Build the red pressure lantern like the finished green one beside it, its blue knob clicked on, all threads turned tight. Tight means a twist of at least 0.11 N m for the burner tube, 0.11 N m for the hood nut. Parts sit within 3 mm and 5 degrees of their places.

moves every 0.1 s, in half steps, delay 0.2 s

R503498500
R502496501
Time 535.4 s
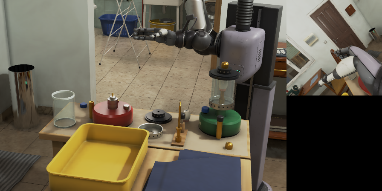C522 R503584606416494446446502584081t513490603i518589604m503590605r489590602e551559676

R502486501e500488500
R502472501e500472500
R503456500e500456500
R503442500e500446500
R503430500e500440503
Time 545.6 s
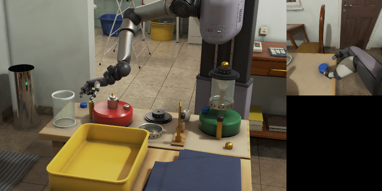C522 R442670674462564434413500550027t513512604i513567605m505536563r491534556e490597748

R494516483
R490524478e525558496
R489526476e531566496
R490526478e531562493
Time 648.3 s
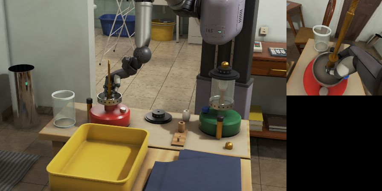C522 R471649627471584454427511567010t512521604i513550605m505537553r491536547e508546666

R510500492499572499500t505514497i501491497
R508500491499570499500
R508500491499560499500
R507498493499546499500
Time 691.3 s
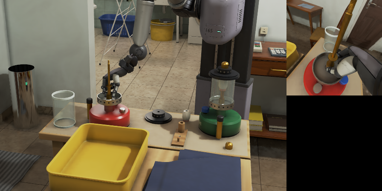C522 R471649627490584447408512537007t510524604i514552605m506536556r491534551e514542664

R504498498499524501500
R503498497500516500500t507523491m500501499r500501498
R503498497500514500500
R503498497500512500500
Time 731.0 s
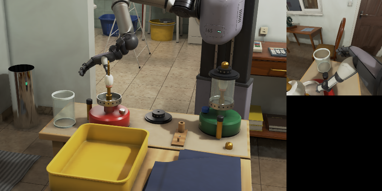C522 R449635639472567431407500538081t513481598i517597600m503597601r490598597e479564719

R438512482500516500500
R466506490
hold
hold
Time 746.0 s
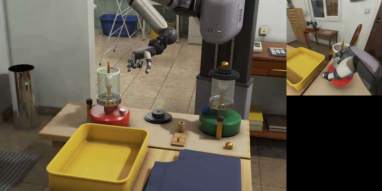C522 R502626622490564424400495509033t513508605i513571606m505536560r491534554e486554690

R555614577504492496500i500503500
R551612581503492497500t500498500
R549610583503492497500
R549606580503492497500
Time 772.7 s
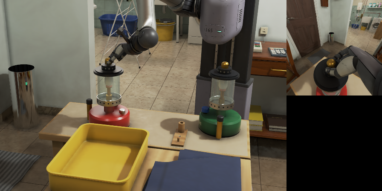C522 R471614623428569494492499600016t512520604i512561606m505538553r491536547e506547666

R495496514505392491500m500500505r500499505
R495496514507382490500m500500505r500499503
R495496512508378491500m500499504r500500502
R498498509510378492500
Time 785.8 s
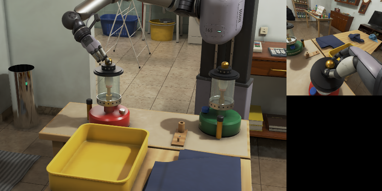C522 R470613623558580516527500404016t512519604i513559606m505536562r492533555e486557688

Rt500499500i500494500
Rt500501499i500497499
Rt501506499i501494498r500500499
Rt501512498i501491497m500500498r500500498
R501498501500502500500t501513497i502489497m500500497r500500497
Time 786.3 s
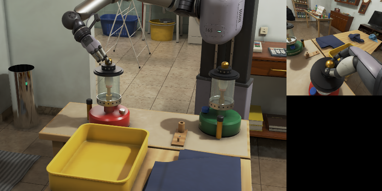C522 R470613623558580516527500404013t512520604i513555605m505536562r492533555e486558688

R503496503500512500500
R502496504500526500500t501512497i502488497m500500497r500500498
R500496506499546501500m500500497r500500498
R502498507499562501500r500500498
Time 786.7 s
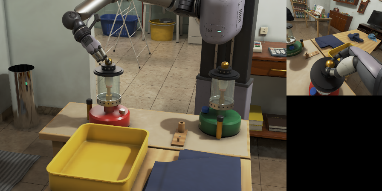C522 R470613623559580513522500402011t512522604i513555605m505536559r492534552e485556691

R502498510500574500500m500500497r500500498
R503498508500578500500
R505498510500580500500t502508498i501492497m500500498r500501498
R506498508500580500500t502505499i500495498m500501498
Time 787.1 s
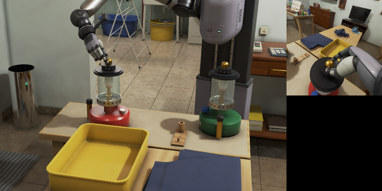C522 R470613624559580491485500401011t512522604i513554606m505536555r492534550e485547705

R506498508500580500500m500501500r500501499
R507498507500580500500r500501500
R507498507501580501500t503507499i501494499
R507498507501580501500t503509498i501492498
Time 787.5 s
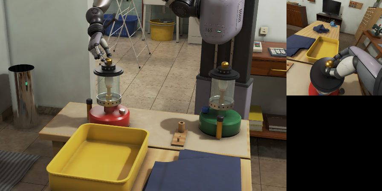C522 R470613624550580466444500417013t512521604i513555605m505537555r492535549e487540715

R509498505501580501500t503510498i501491498m500500499r500501499
R509500505500580503500t503511498i502490498e513480501
R509498502500580503500t503512497i502489497e509486487
R509500502501580501500m500500499r500500499e511486470
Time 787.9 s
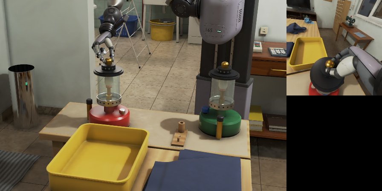C522 R470613625534580450417501445012t512521604i513554605m505537554r492536548e490535718

R510500501501580501500e515482448
R508498500501580501500e521480432
R510498498500580500500
R508498497499580501500
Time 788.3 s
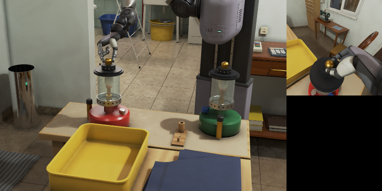C522 R470613625506580440400500491012t512521604i513554605m505537553r492536547e493532711

R510498495499580501500
R508498494500580503500
R508498494501580501500
R510498492500580500500
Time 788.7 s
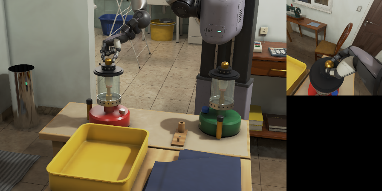C522 R470613625479580444406500535012t511520604i513553605m505537553r492536547e498530697

R510500492500580500500
R511500491500580500500
R509500490500580500500
R509500490500580500500t505513497i501491497
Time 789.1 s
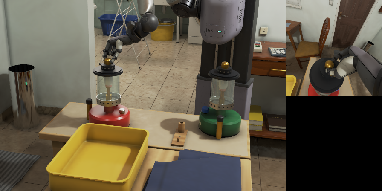C522 R471613625457580458431500572012t511520604i513553605m505537553r492536547e503532684

R508500488500580500500
R507500490500580500500
R505500488499580499500
R505500488497576500500
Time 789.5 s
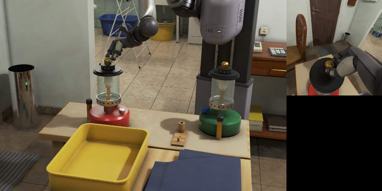C522 R471613625443580482468499595012t512520604i513553605m505537553r492536547e506539672

R504500490497566500500
R502500491499552501500
R501500496500534500500
hold
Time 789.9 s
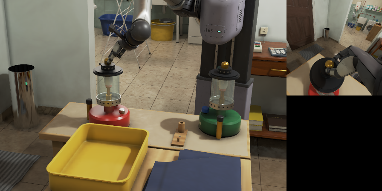C522 R472613624440580504506500600012t512521604i513553605m505537553r492536547e508548664

hold
hold
hold
hold
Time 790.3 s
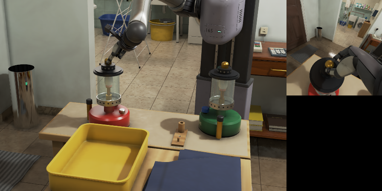C522 R472613624441580509514499599012t512521604i513553605m505537553r492536547e509550663

R501498501500500500500
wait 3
R499498501497496500500t503508499i501495499
R497498500497494500500t500501500i500499500
R497500500497492500500t500499500i500501500
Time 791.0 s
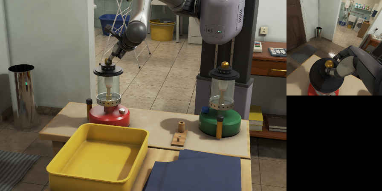C522 R472613624441580509514499599012t512520604i513553605m505537553r492536547e509550663

R499500499497490500500t501498500i500503500
R500502500497480500500t501497500i500504500
R501502501499464499500t501497500i500506500m500500501r500499501
R500500506500434500500t501497500i500505500m500499505r500499504
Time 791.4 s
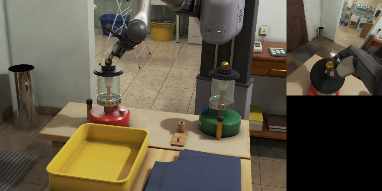C522 R471613625440580505508500600017t511517605i513556605m505537553r492536547e508548664

R500498508500406500500t501500500i500504500m500500505r500498505
R498498511500386500500m500500505r500498505
R498498511500376500500m500500505r500499504
R499500510501374499500r500500503
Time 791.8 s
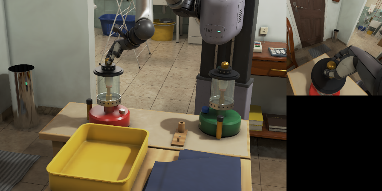C522 R470613624443580479465500594021t512516605i513562605m505537558r492534552e506538673

R500500508501372499500
R500500506503372497500m500500501
R500502506501372499500r500500501
R499502504501372499500
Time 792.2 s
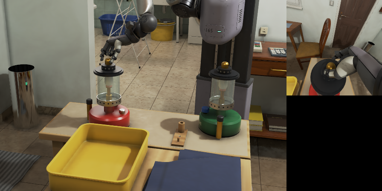C522 R469613624471580447413500549021t513515605i513562605m505536562r492534555e500530692

R499502501500372500500t500502500
R497500497500370500500
R496500496500370500500t500501500
R494500495500370500500
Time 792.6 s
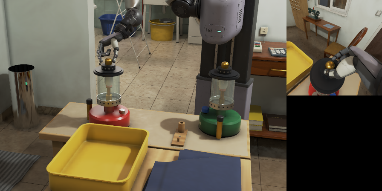C522 R470613624507580440401501489020t513516605i513562605m505536562r492534555e494531709

R494500495500372500500
R494500495500372500500
R497500494500372500500
R500500494500372500500e471574401
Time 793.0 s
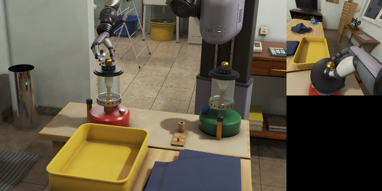C522 R470613623548580464439500421020t513517605i513562605m505536562r492534556e488539715

R503498494501376499500
R505498494501392499500
R507496495500414497500
R507498498500444497500
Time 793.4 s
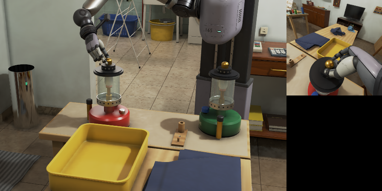C522 R469613623559581502503500400020t513517605i513562605m505536562r492534556e485550698

hold
hold
hold
hold
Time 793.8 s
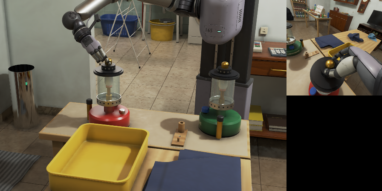C522 R470613623558580516527500404020t513517605i513562605m505536562r492534556e485558688

hold
Rt500505500i500496500
Rt500506500i500495500
Ri500495500
Ri500495500
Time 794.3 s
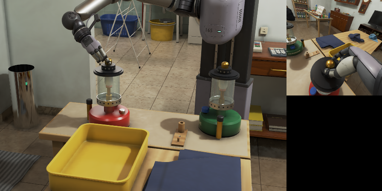C522 R470613623558580517527500404015t513520605i513559605m505536562r492534556e486558688

Rt500500499i500495500
Ri500495500
Rt500505499i500497499
Rt501510498i501494498m500500499r500500498
Rt501515497i502490497m500500497
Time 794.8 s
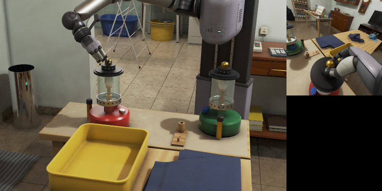C522 R470613623558580517527500404012t513521604i513555606m505536562r492534555e485558688

Rt501513497r500500497
R503496500499502501500m500500497
R504496501499512501500i501489497m500500497r500500498
R503496503500526500500r500500498
R502496504500546500500
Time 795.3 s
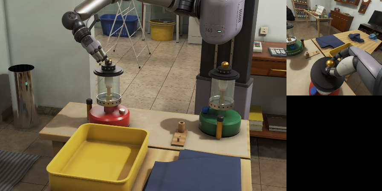C522 R470613623558580516527500404011t513522604i513555605m505536559r492534553e485558688

R502498507500562500500m500500497r500500498
R502498507500574500500
R503498508500578500500r500500498
R503498508500580500500
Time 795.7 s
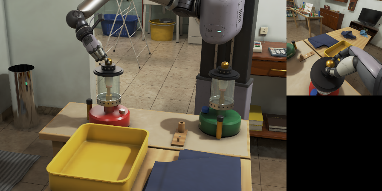C522 R470613624560580501501500400011t512522604i513555605m506537555r492534550e484549701

R503498508499580501500m500501499r500501498
R505498507499580501500
R505498507499580501500
R505498507500580500500
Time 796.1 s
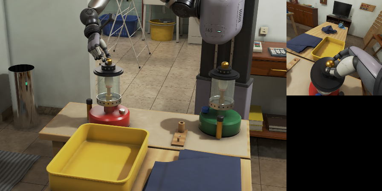C522 R470613624556580478464500407011t512522604i513555605m506537554r492534548e486543711

R506498505501580501500t502512497m500500499r500501499
R506498505501580501500
R506498505501580501500
R507498504501580501500e515480484
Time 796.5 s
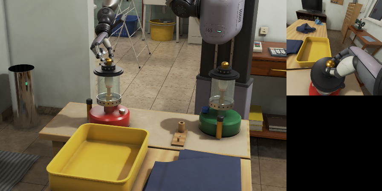C522 R470613624539580454423500436011t512522604i513555605m506538553r492535547e490536718

R507498504501580501500e513484468
R507498504501580501500e515482451
R509498502500580503500e521480432
R509498502500580503500
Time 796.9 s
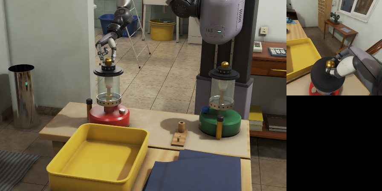C522 R470613624516580442403501475011t511522604i513555605m506537553r492536547e492532714

R510498501500580503500
R508498500501580501500
R508496500501580501500
R508496500500580500500
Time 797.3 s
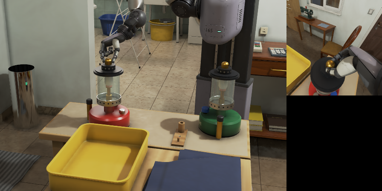C522 R471613625489580441402500519011t512522604i513554605m506537553r492536547e497529700

R508496497499580501500t504512497r500501500
R508498497499580501500
R510498495501578501500
R508496494500578500500
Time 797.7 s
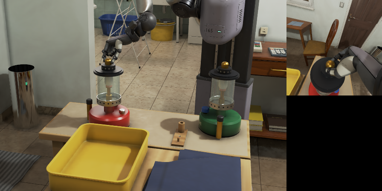C522 R471613625464580452420500560012t512522604i513554605m506537552r492536547e503531686

R508496494500580500500
R507496493500580500500
R505496494500580500500
R505496494500580500500
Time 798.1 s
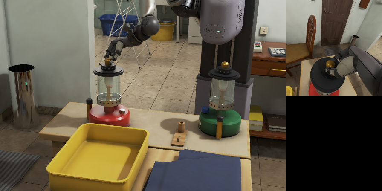C522 R471613624449580469448500585012t512522604i513554605m506537552r492536547e506535677

R505496494499578501500
R505496494499566501500
R504496496500552500500
R503496497500532500500
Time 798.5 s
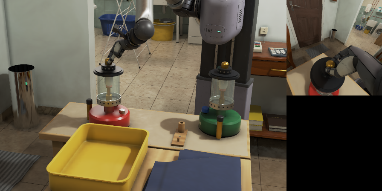C522 R471613624441580494490500600012t512522604i513554605m506537552r492536547e508544667

R503496500
hold
hold
hold
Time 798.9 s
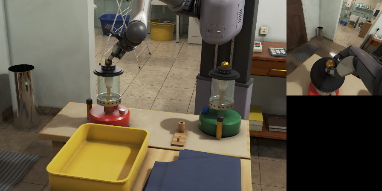C522 R472613624441580508513500599011t512522604i513554605m506537552r492536547e509550662

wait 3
R501494501
hold
hold
R503494503499498501500t503509498i501492498
R503494503499496501500t501503499i500497499
R503494503500494500500t500499500i500501500
R503496503500490500500t500498500i500502500
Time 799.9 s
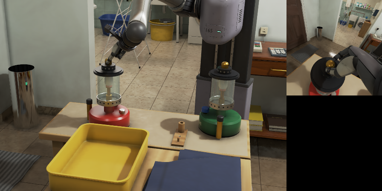C522 R471613624441580508513500599012t512522604i512555606m506537552r492536547e509550663

R503498503500480500500t501497500i500503500
R503498506500464500500t501496500i500504500
R500498508500436500500t501496500i500505500m500499504r500499504
R501498511500406500500t500498500m500498506r500497505
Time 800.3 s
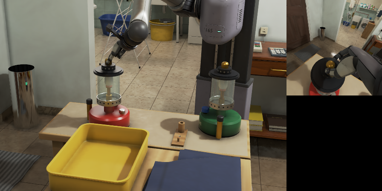C522 R471613624440580502503500600017t512518604i512559606m506537552r492536547e509547665

R498498511500386500500m500499507r500498505
R498498511501376499500m500500505r500499504
R498498511501374499500m500501504r500500504
R499500510501372499500
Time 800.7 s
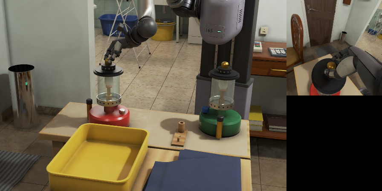C522 R470612624448579469449500586020t512516604i512562606m506536560r492534552e505535677

R499502507501372499500
R500502506501372499500t500501500
R500502503501372499500
R497502500500372500500t500502500
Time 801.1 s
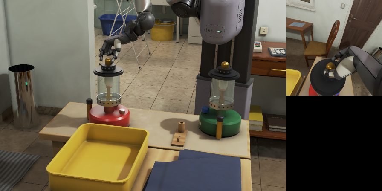C522 R469612624475580445409500541022t513515605i512562606m506537562r492534555e500529692

R496502499500372500500
R494500497500372500500
R496500496500370500500
R494498495500370500500t500499500
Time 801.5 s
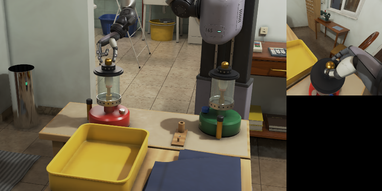C522 R470613624518580442404500471020t513517605i512562606m506537562r492534555e493532713

R497500494500370500500
R497500494500372500500e466564431
R500500494500372500500
R503498494500376500500
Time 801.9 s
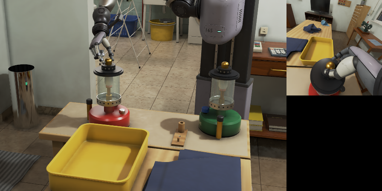C522 R470613623553580473455500411021t513516605i512562606m506537562r492534555e487541712

R505498494501392499500
R507498495500414497500
R507498498500446497500
hold
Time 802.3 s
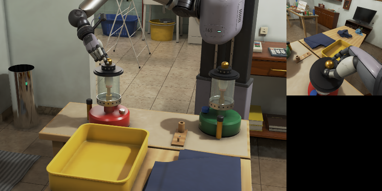C522 R470613623559581506510500400021t513516605i512562606m506537562r492534555e485550698

hold
R503496503500496500500
R503496500
hold
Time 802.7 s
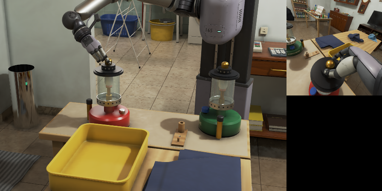C522 R470613623558580516527500404021t513516605i512562606m506537562r492534555e485557689

hold
hold
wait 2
R503500500
hold
